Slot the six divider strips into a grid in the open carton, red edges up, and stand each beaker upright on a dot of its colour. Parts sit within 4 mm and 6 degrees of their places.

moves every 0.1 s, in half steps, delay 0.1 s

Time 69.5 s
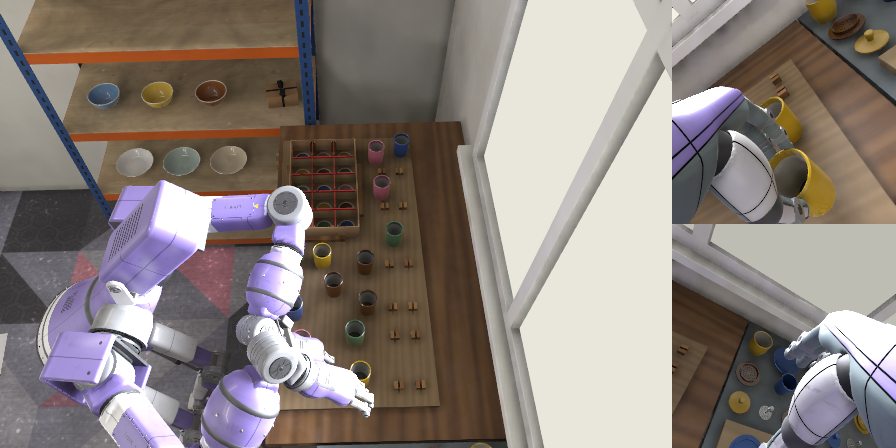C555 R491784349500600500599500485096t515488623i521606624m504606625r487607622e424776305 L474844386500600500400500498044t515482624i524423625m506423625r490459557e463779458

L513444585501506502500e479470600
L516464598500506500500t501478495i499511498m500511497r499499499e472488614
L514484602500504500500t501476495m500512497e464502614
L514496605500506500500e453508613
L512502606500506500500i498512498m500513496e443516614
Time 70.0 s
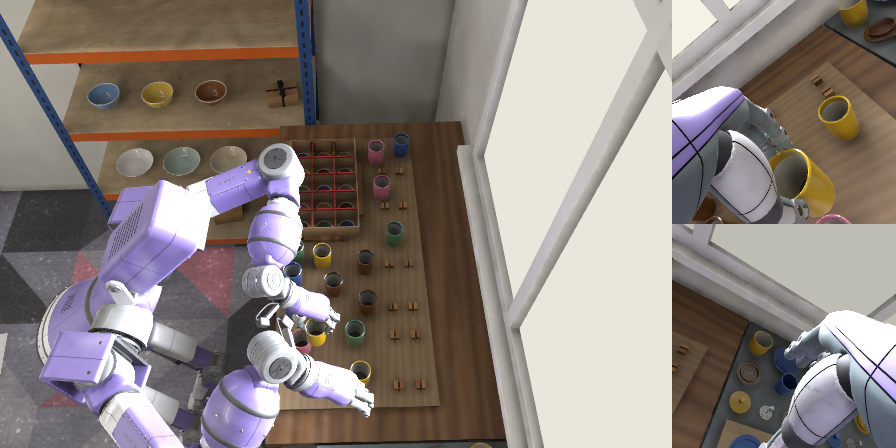C555 R491784349500600500599500485096t515488623i521606624m504606625r487607622e424776305 L477831409500600500400500502044t515482624i524423625m506423625r489457556e456773485

L508502605501506502500e436520604
L505502604501506502500e426522596
L502502607t502474494i499512498e415526595
L501502608502504499500e406528587
L496502606502506499500t502473493
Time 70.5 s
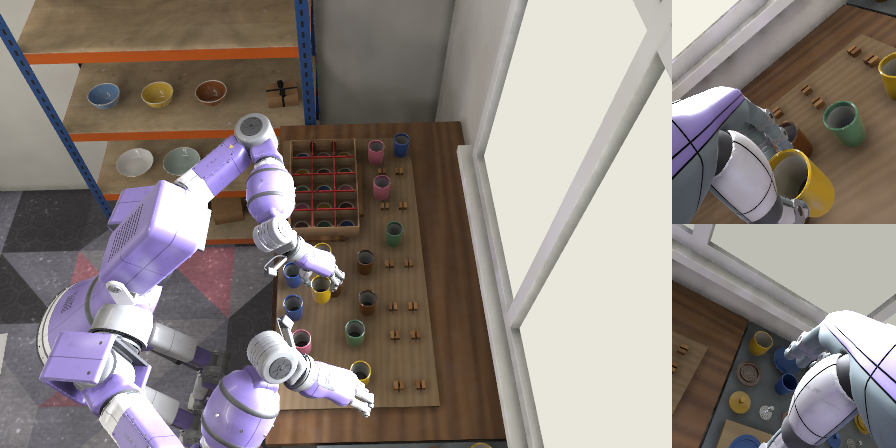C555 R491784349500600500599500485096t515488623i521606624m504606625r487607622e424776305 L479831438499600500400499508044t515482624i523424625m506423625r489457556e437779515

L495502608501506502500
L493504609501504502500
L491504606500504500500
L488502608500504500500t502475494
L485502608502504499500
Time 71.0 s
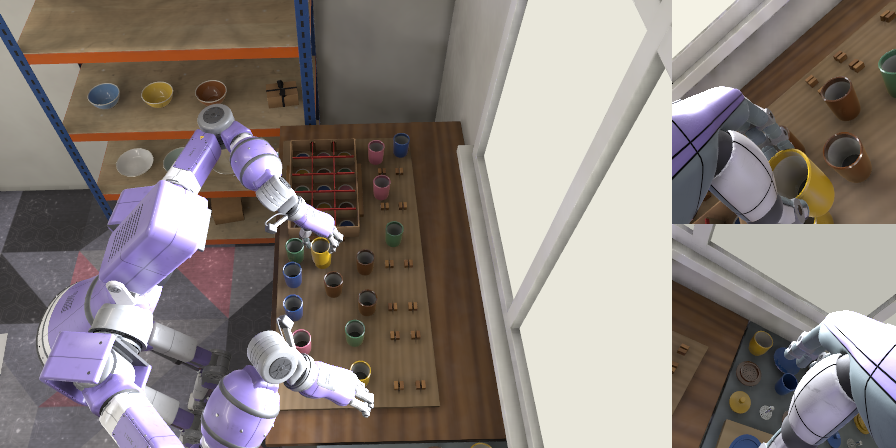C555 R491784349500600500599500485096t515488623i521606624m504606625r487607622e424777305 L478832468499600500401500513044t515482624i524423625m506423625r489457556e409789532

L485502605503506500500
L484502604501506502500e423532504
L481502606500504500500t501476494i499511498m500512497e429536499
L479502607500504500500
L478502603501504502500
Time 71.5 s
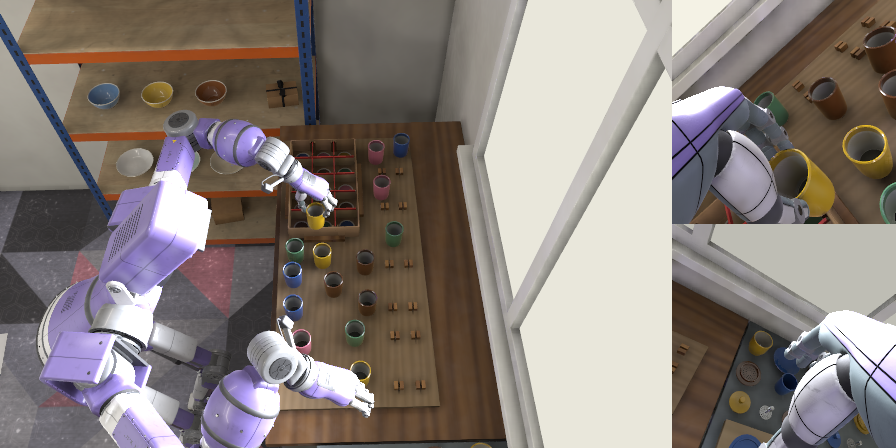C555 R491784349500600500599500485096t515488623i521606624m504606625r487607622e424776305 L474833497500600500402500517044t515482624i524423625m506423625r489457556e384799535

L478504603503504500500
L477502601502504499500e468520493
L477502604500504500500t502477495
L477504604501504502500
L477506601503504500500
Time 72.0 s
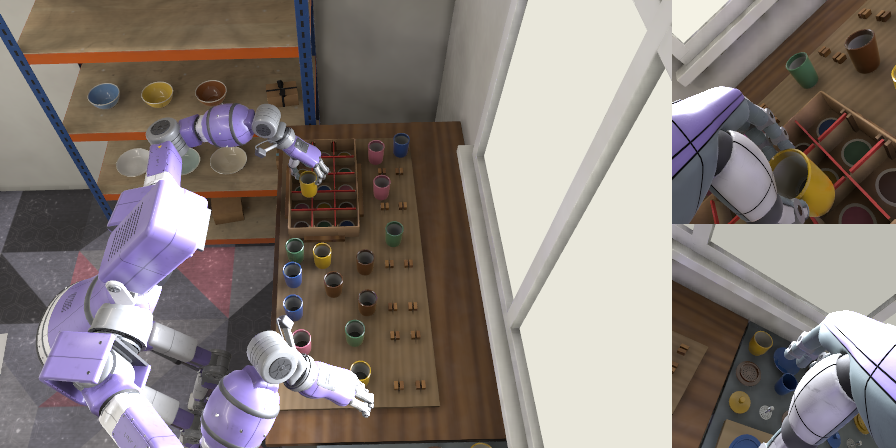C555 R491784349500600500599500485096t515488623i521606624m504606625r487607622e424776305 L468834526500600499402500521044t515482624i524423625m506423625r489457556e373803533

L477508601503504500500e503504500
L478510596501506502500e511506501
L484512575500506500500
L489512550502504499500
L495508525
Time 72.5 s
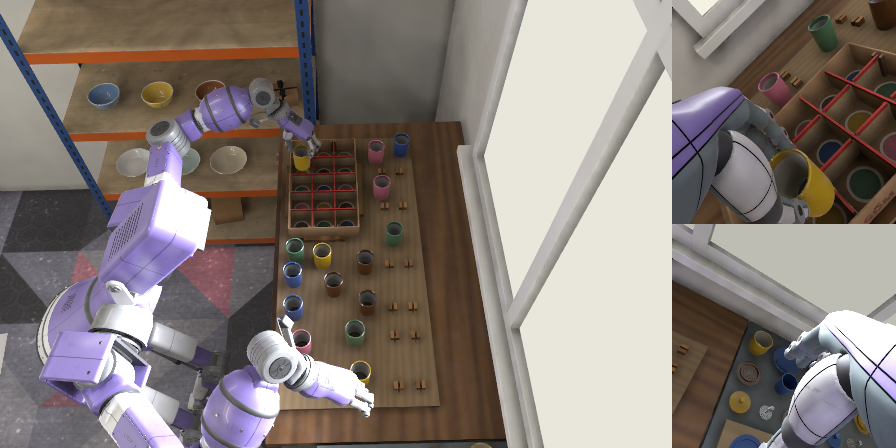C555 R491784349500600500599500485096t515488623i521606624m504606625r487607622e424776305 L462837552500600499403500526044t515482624i524424625m506423625r489457556e374804533

L498502507501502502500
L500500500
hold
L500502500
L499518498
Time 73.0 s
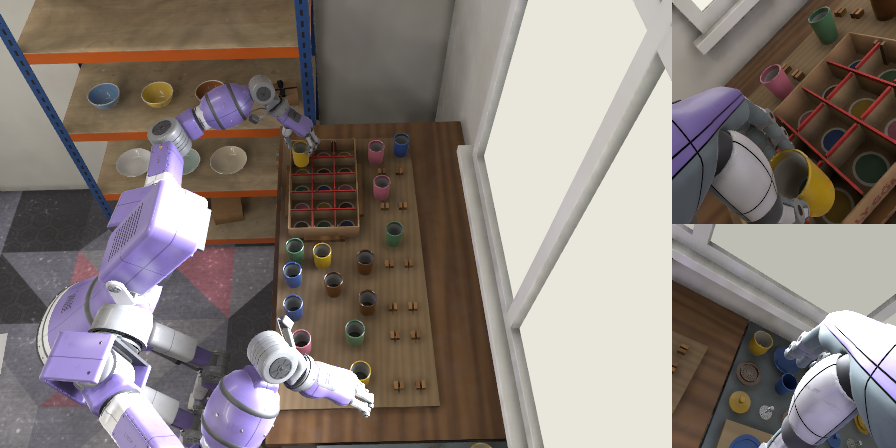C555 R491784349500600500599500485096t515488623i521606624m504606625r487607622e424776305 L462838556499600500404499527044t515482624i524424625m506423625r489457556e375804534

L499538498
L499552498
L499558498
L497548500e495514497
L498532501
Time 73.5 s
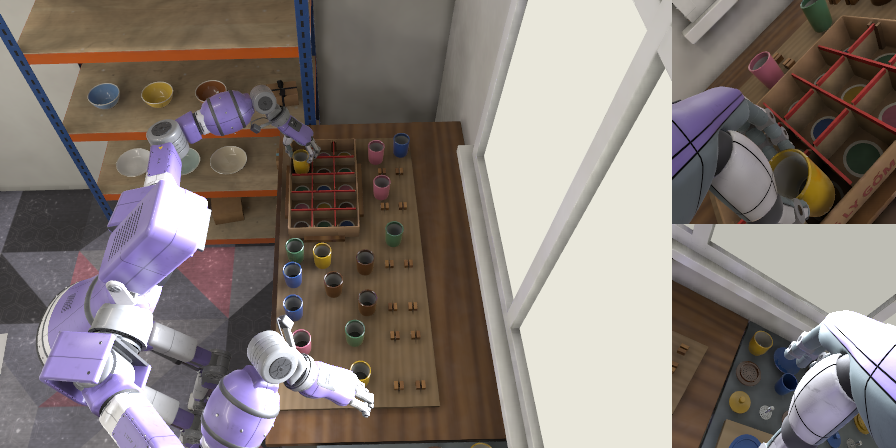C555 R491784349500600500599500485096t515488623i521606624m504606625r487607622e424776305 L461848555499600500404499527044t515482624i524424625m506423625r489457556e373805533

L500516500
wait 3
Lt500488498i499505499m500506499
L500500500t499500500i500500501m500501500
Lt500501500i500499500m500499500
L500498500t500501500i500499500m500498500
L500486500t500501500i500498500m500498500
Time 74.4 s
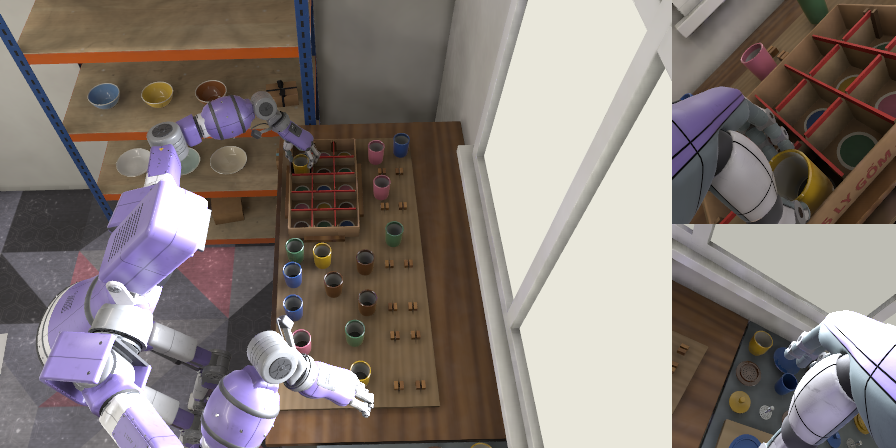C555 R491784349500600500599500485096t515488623i521606624m504606625r487607622e424776305 L461852555500600500404499527047t515484625i524422626m506422625r489457556e373806533

L501474494500504500500t500502500i500497500m500497500
L501476476500516500500t500509500i500492500m500493500r500501504
L500486453499528498500t500508500i500494500m500494500r501502506
L500490428500532500500t500505500m500497500r501503507
L499492408500530500500r500501505e489510496
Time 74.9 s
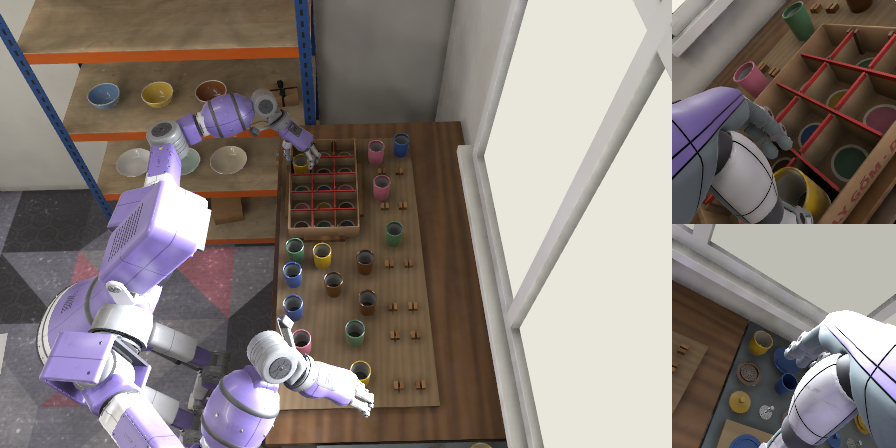C555 R491784349500600500599500485096t515488623i521606624m504606625r487607622e424776305 L461848550500600500408500538061t515491625i524415626m506415625r490458559e373806533

L498492396498524501500r500500504e489510496
L498492396498520501500e490502498
L499494395500518500500t500499500r500500502e493502498
L499494395499518498500
L500494396497518500500
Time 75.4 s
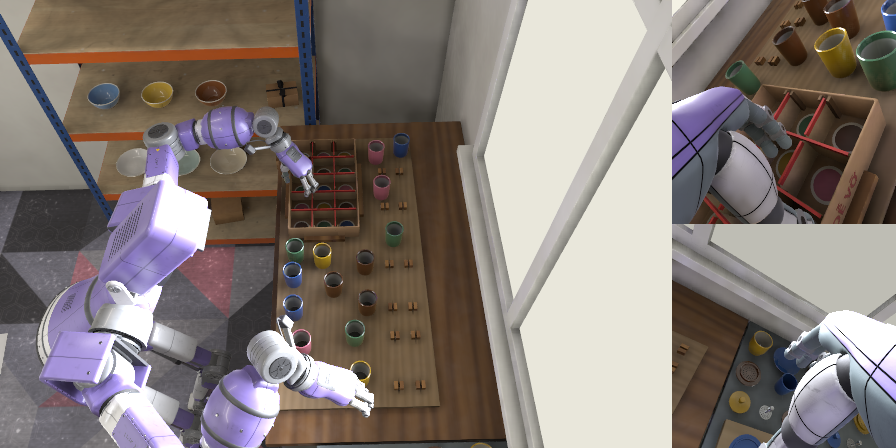C555 R491784349500600500599500485096t515488623i521606624m504606625r487607622e424776305 L461846522500600501419499558063t515492625i524415626m506415625r490460565e370807532

L500496396497518500500e517492505
L499498398498520501500e525496505
L498498396498524501500e532490507
L500504402499528498500e542484507
L501510409499530498500e549482506
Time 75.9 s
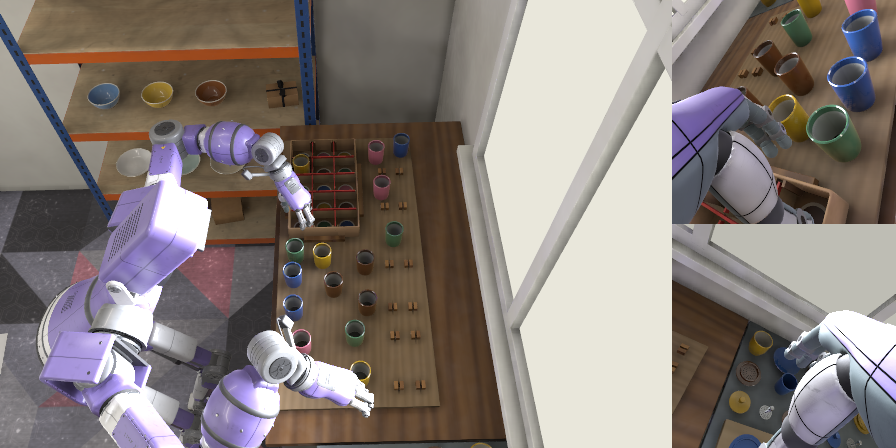C555 R491784349500600500599500485096t515488623i521606624m504606625r487607622e424776305 L460845494500600501431499573062t515492625i524415626m506415625r490460566e375804534

L499514436497526500500
L499518464498520501500
L499512483500512500500
hold
L500500500
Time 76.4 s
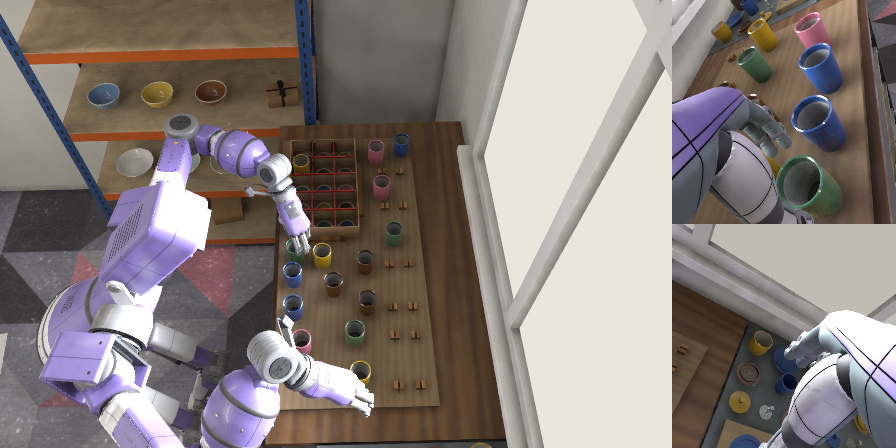C555 R491784349500600500599500485096t515488623i521606624m504606625r487607622e424776305 L460848478500600500448499585062t515492625i524415626m506415625r490460566e385801535

hold
hold
hold
L500516500t500495500i500505500m500506500
L499530498t500489500i500511500m500511500
L499528498t500489500i500511500m500511500
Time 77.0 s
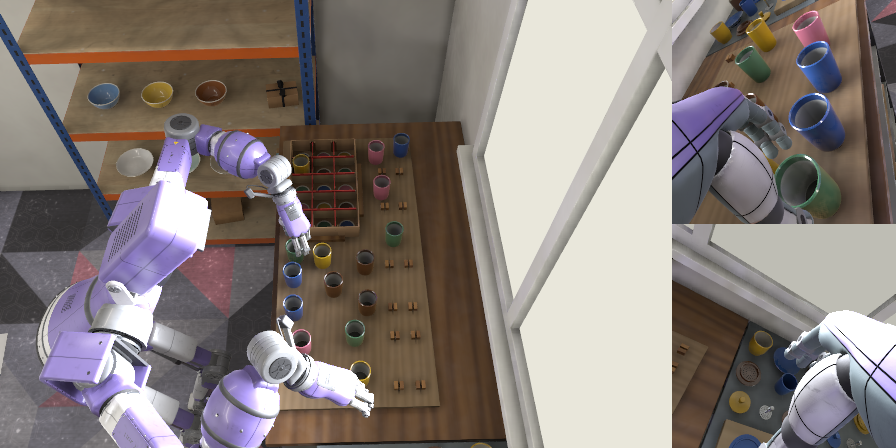C555 R491784349500600500599500485096t515488623i521606624m504606625r487607622e424776305 L460850478500600500448500586057t515489625i524417626m506418625r490460566e385801535

L500518500t501492499i499503499m500504499r500500499
Lt501482497i499506499m500507498r500500497
L498504501t502469492i498513498m500512496
Lt502468491i499515497m500514495r500500497
Lt503467490i498519496m500518495r500500497
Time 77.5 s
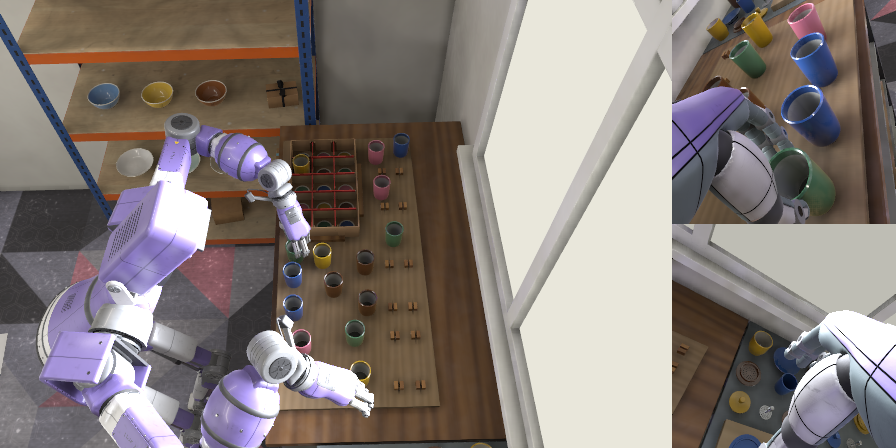C555 R491784349500600500599500485096t515488623i521606624m504606625r487607622e424776305 L459854478500600500448500585044t515482624i524423625m506423625r490460563e385800535

hold
L500498500t503469491i498517497r500500497
L500482500t502471492i498516497m500516496r500499497
L501458504t502474494i498514498m500513497
L501434517t502478495i498512498m500512497r500499498e496510498
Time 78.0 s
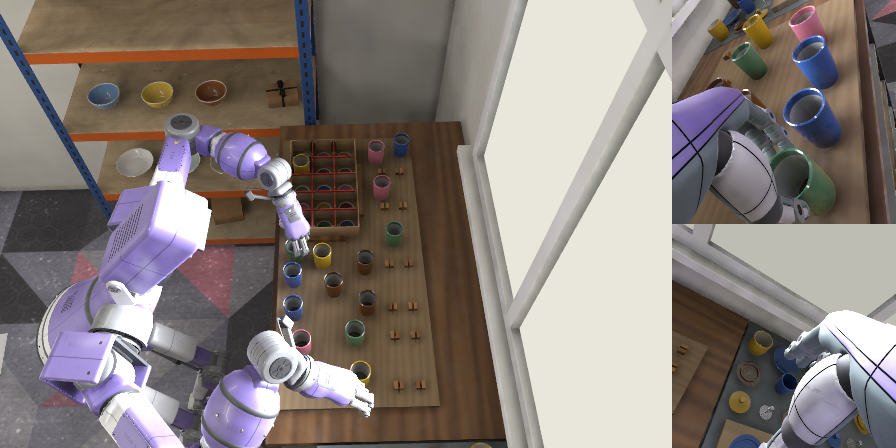C555 R491784349500600500599500485096t515488623i521606624m504606625r487607622e424776305 L459851478500600500448500586043t515482624i524423625m506424625r490459559e384800535

L501422533500498500500t501481496i499510498m500510497r500499498
L501430558498488501500t501483497i499509499m501509498
L502448578498476501500t501484497r500499499
L503468588500474500500t501482497m500510498r500499499
L503482596500476500500t501480496i498510498e475518495
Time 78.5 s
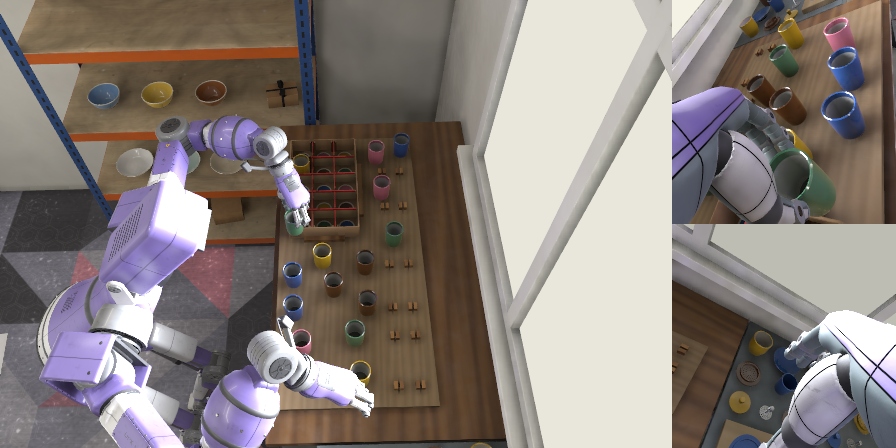C555 R491784349500600500599500485096t515488623i521606624m504606625r487607622e424776305 L460834493500600499438501579044t515483624i524423626m506424625r490458556e380803534

L503492598501478502500i498511498m500511497
L503498598503480500500
L503500598503482500500t502479496
L503500598500484500500e500500500
L503502596500482500500e503502500
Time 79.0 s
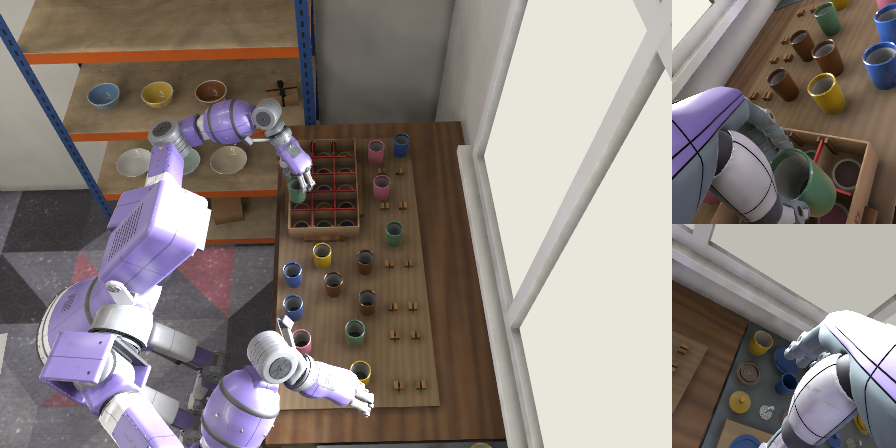C555 R491784349500600500599500485096t515488623i521606624m504606625r487607622e424776305 L461832520500600500424500566044t515483624i524424625m506424625r490457556e375805533

L504504590502480499500e506502501
L502506568503480500500
L502506540503482500500
L501504520501488502500
L499500506500496500500
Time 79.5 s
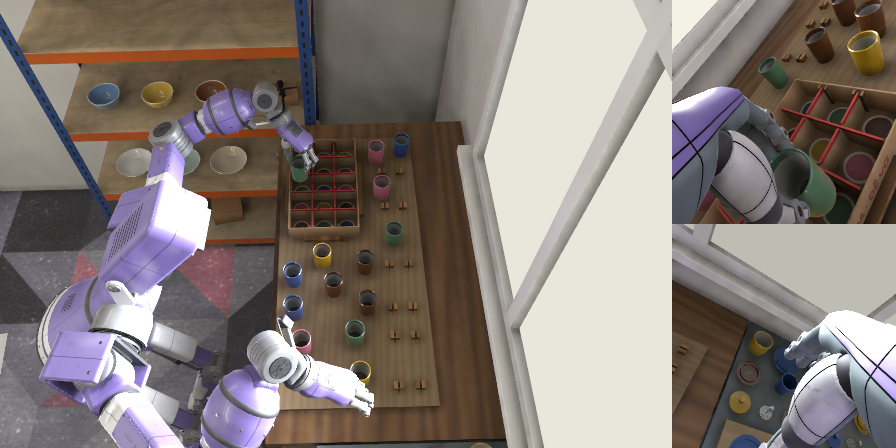C555 R491784349500600500599500485096t515488623i521606624m504606625r487607622e424776305 L462834538500600500414500552044t515483624i524424625m506424625r490457556e375805533

hold
hold
L503524497
L503550497
L502564499
